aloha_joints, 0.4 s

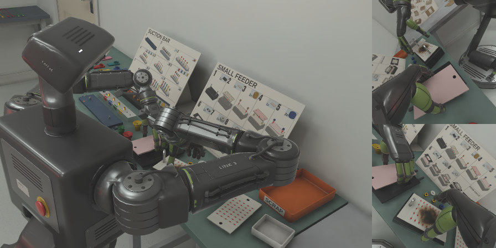R joints 93 27 -91 130 55 -90 99, 390 -15 891, -1 7 -100, 100 9 0, 96, tips 15 -10 124, 21 101 126, 4 104 125, -12 104 122, -28 103 103. L joints 76 49 -77 89 116 -79 -67, 451 180 844, -5 0 -100, 24 97 -1, 80, tips 15 0 124, 21 -95 126, 4 -95 125, -12 -95 122, -27 -91 108. Torso joints 320. Base. Camera -315 -624 1563, 66 56 -50, 67 -74 5
[1.330, 0.849, -1.342, 1.547, 2.032, -1.383, -1.167, 0.83, 0.015, 0.000, 0.124, 0.021, -0.095, 0.126, 0.004, -0.095, 0.125, -0.012, -0.095, 0.122, -0.027, -0.091, 0.108, 1.616, 0.468, -1.584, 2.262, 0.957, -1.574, 1.732, 1.00, 0.015, -0.010, 0.124, 0.021, 0.101, 0.126, 0.004, 0.104, 0.125, -0.012, 0.104, 0.122, -0.028, 0.103, 0.103, 0.320, 0.000, 0.000, 0.000]

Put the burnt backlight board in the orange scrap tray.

[1.330, 0.850, -1.342, 1.547, 2.032, -1.383, -1.167, 0.67, 0.016, -0.013, 0.125, 0.021, -0.088, 0.126, 0.005, -0.092, 0.125, -0.012, -0.093, 0.122, -0.027, -0.091, 0.108, 1.545, 0.464, -1.645, 2.261, 0.848, -1.552, 1.754, 1.00, 0.015, -0.010, 0.124, 0.021, 0.103, 0.125, 0.004, 0.104, 0.125, -0.012, 0.104, 0.122, -0.028, 0.104, 0.103, 0.320, 0.000, 0.000, 0.000]
